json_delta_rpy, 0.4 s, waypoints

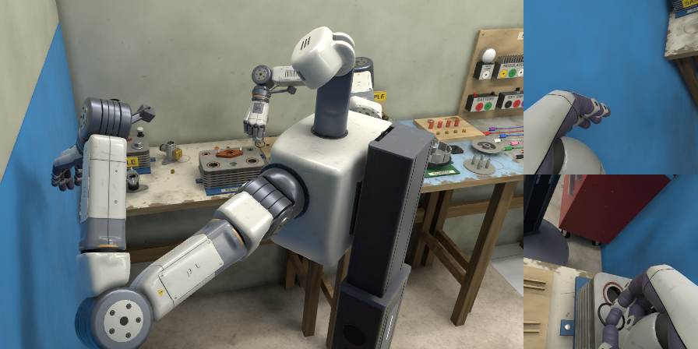R 471 -352 116, 0 0 -100, -40 92 0, 0, tips 18 38 106, 19 51 108, 7 44 68, -10 41 61, -22 41 55. L 366 389 339, 0 0 -100, -100 4 0, 96, tips 15 12 123, 21 -106 124, 4 -106 125, -13 -107 122, -28 -104 102. Base. Camera -361 863 879, 48 -71 -52, -82 -58 3

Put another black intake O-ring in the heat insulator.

{"right": {"position": {"x": 66.8, "y": 62.5, "z": 2.4}, "rotation": {"roll": 0.2, "pitch": 0.0, "yaw": -2.7}, "thumb": {"thumb_x": 0.1, "thumb_y": 1.3, "thumb_z": -0.4}, "index": {"index_x": 0.1, "index_y": -2.1, "index_z": -1.2}, "middle": {"middle_x": 0.0, "middle_y": 0.1, "middle_z": 0.2}, "ring": {"ring_x": -0.2, "ring_y": 0.1, "ring_z": 0.0}, "little": {"little_x": 0.4, "little_y": -0.1, "little_z": 0.1}}, "left": {"position": {"x": 0.1, "y": 0.2, "z": -0.1}, "rotation": {"roll": -0.1, "pitch": 0.0, "yaw": 0.0}}, "base": {"forward": -0.1, "left": -0.1, "turn_left": 0.0}}
